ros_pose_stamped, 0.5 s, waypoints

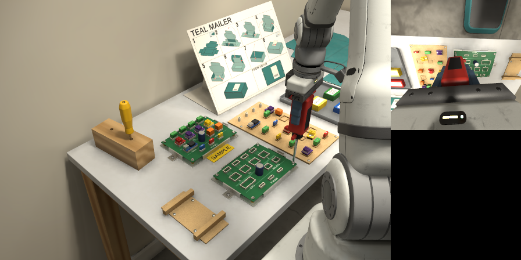R 354 -316 174, 0 0 -100, -12 99 0, 42. Base. Camera -37 409 715, 59 -55 -59, -70 -71 -4
pose: {position: {x: 0.3544, y: -0.3162, z: 0.1737}, orientation: {x: -0.062, y: 0.998, z: 0.001, w: 0.002}}
gripper: {position: 0.0418}
base: {forward: 0.0000, left: 0.0000, turn_left: 0.000}

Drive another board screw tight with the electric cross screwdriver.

pose: {position: {x: 0.3541, y: -0.3160, z: 0.1677}, orientation: {x: -0.062, y: 0.998, z: 0.000, w: 0.000}}
gripper: {position: 0.0319}
